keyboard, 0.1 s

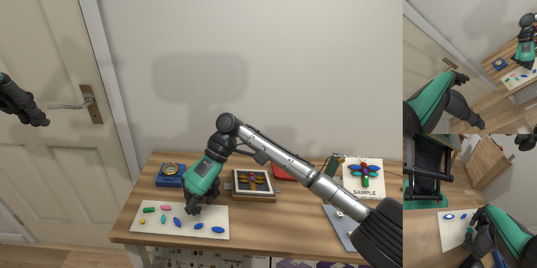R -1 411 305, 0 100 1, -74 1 -67, 8, tips 18 31 107, 18 63 108, 7 43 74, -10 40 66, -22 39 59. L -278 138 219, 0 100 0, -7 0 -100, 96, tips 15 12 123, 21 -106 124, 4 -106 125, -13 -107 122, -28 -104 102. Base. Camera 435, -1 52 85, 100 1 0

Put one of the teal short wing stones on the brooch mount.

R> a5 f4 w2 x1
